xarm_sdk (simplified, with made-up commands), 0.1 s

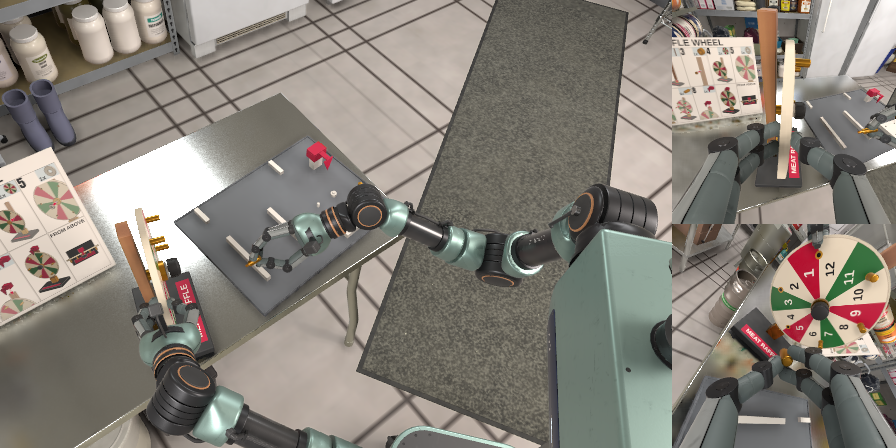R 631 -213 191, 79 44 -43, 58 -32 75, 0, tips 0 -8 144, 12 12 147, -12 1 144. L 744 -31 273, 49 -72 -50, -83 -56 1, 7, tips 0 13 146, 12 -11 147, -12 -11 147. Base. Camera 438 333 1127, 6 -58 -81, -98 -20 8
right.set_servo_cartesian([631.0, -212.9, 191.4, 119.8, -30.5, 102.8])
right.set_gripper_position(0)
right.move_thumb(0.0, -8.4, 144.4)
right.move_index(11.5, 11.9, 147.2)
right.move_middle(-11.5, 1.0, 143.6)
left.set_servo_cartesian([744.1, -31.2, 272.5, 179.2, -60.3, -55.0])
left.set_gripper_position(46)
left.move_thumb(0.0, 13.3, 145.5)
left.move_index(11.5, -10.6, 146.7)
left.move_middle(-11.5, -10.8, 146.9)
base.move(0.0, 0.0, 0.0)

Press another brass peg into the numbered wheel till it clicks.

right.set_servo_cartesian([654.0, -171.7, 211.8, 108.9, -31.2, 111.0])
right.move_thumb(0.0, 0.2, 140.8)
right.move_index(11.5, -2.6, 140.8)
right.move_middle(-11.5, -1.2, 142.5)
left.set_servo_cartesian([744.1, -31.0, 272.3, 179.1, -60.3, -54.9])
left.set_gripper_position(0)
left.move_thumb(0.0, -0.4, 139.7)
left.move_index(11.5, -0.6, 142.8)
left.move_middle(-11.5, 0.2, 142.1)
